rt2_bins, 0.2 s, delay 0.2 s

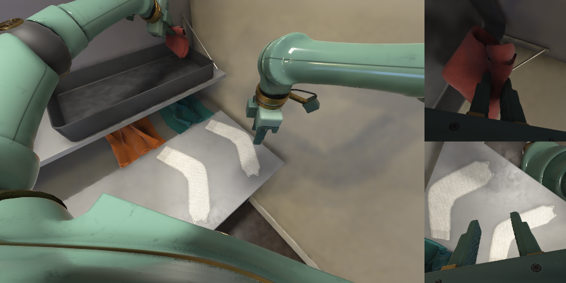R 411 -20 305, 1 0 -100, -98 -21 -1, 41. L 749 389 414, 77 -4 -63, 63 -3 77, 13. Base. Head 17 54. Camera 109 22 653, 55 17 -81, 30 -95 0

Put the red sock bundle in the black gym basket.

0 128 128 128 128 128 128 160 131 128 125 128 127 128 239 128 128 128 128 128
